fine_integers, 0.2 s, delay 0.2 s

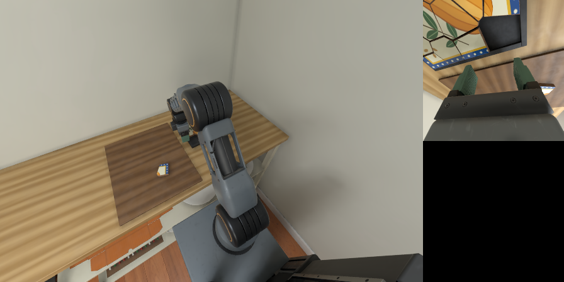R 548 -17 62, 1 0 -100, -99 11 -1, 72. Base. Camera 7 127 646, 56 -33 -76, -51 -86 0
54808,-1681,6176,-20948,23338,-86,7180,0,0,0

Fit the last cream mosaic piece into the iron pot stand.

48590,6664,6249,-19826,24335,-14,7180,16,1,3
